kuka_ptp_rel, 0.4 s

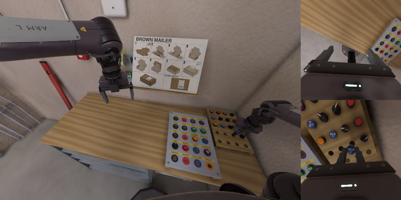R joints 64 90 -89 75 -57 2 -62, 369 -661 115, 13 -12 -98, -66 -75 0, 27. L joints 132 14 -120 86 -75 41 157, 513 65 401, 0 0 -100, 0 -100 0, 110. Torso joints 868. Base. Camera 137 -19 734, 71 -13 -69, -18 -98 0

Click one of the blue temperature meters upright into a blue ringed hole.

R: PTP_REL {A1 2.58, A2 7.36, A3 0.13, A4 19.92, A5 -2.38, A6 -5.66, A7 4.64}
R: GRIP(0.4)
L: PTP_REL {A1 0.40, A2 -0.25, A3 -0.03, A4 -0.43, A5 -0.36, A6 0.54, A7 -0.38}
SET_torso({t1 -4.1})
